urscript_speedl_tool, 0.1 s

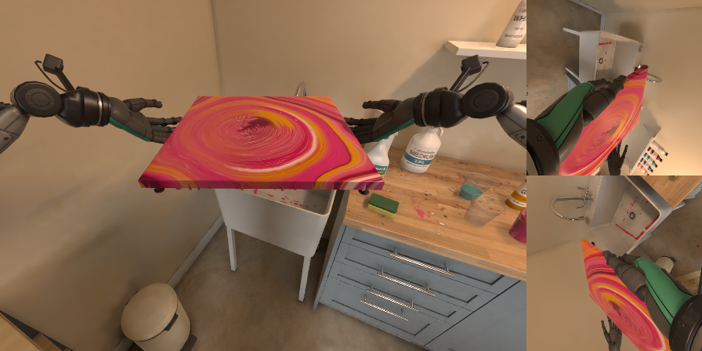R 189 176 482, -85 -14 51, 11 90 43, 15, tips 69 88 87, 30 114 118, 6 122 125, -19 114 119, -43 97 103. L -193 176 482, 86 -13 50, 11 -90 -43, 16, tips 69 -87 87, 30 -114 118, 5 -122 125, -19 -115 119, -43 -98 103. Base. Head 0 38. Camera 665, 0 62 79, 100 0 0

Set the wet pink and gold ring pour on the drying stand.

speedl(in_tool([0.000, 0.000, 0.000, 0.00, 0.00, 0.00]), a=5) # right
rq_move(217) # right
set_thumb([0.000, 0.000, 0.000]) # right
set_index([0.000, 0.000, 0.000]) # right
set_middle([0.000, 0.000, 0.000]) # right
set_ring([0.000, 0.000, 0.000]) # right
set_little([0.000, 0.000, 0.000]) # right
speedl(in_tool([0.000, 0.000, 0.000, 0.00, 0.00, 0.00]), a=5) # left
rq_move(217) # left
set_thumb([0.000, 0.000, 0.000]) # left
set_index([0.000, 0.000, 0.000]) # left
set_middle([0.000, 0.000, 0.000]) # left
set_ring([0.000, 0.000, 0.000]) # left
set_little([0.000, 0.000, 0.000]) # left
set_base([-0.020, 0.009, 0.02])
set_head([0.00, 0.00])
